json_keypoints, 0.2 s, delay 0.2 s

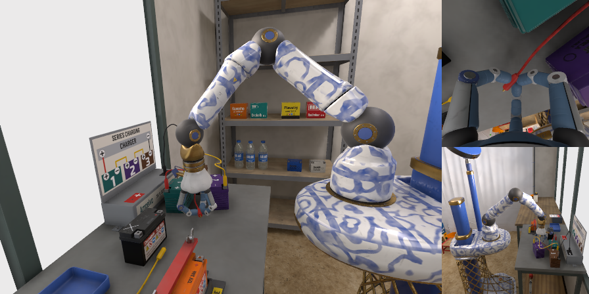R 493 -34 29, -5 -7 -100, -91 -40 8, 7, tips 0 -16 131, 8 7 131, -6 6 130. Base. Camera 392 566 393, 5 -97 -26, -100 -4 -4
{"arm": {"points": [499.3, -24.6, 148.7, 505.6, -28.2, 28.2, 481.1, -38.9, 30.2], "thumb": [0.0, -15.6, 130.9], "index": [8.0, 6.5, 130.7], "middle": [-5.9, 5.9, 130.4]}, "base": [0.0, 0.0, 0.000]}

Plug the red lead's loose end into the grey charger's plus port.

{"arm": {"points": [501.2, 6.0, 242.4, 508.6, -5.2, 122.7, 490.5, -13.6, 124.0], "thumb": [0.0, -5.4, 125.4], "index": [3.0, -4.4, 123.7], "middle": [-3.9, -6.1, 125.4]}}
